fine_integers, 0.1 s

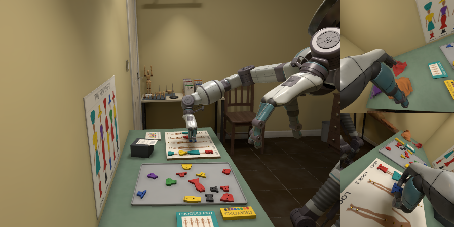R 640 -439 52, 0 4 -100, 2 100 4, 8, tips 24 38 133, 26 77 135, 9 55 79. L 498 416 403, 2 1 -100, -94 -35 -3, 119, tips 22 14 152, 30 -130 154, 6 -130 154. Base. Camera 783 1053 645, -1 -96 -26, -100 1 -2
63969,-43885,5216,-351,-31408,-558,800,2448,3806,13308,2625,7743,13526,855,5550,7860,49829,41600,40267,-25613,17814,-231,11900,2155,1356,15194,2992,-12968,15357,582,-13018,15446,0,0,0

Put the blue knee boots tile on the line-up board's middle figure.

59853,-48042,5248,-193,-31364,-602,0,2537,4389,13085,2726,7244,13279,851,5551,7904,49841,41606,40252,-25608,17808,-211,11900,2155,1356,15194,2992,-12968,15357,582,-13017,15447,-4,-1,3
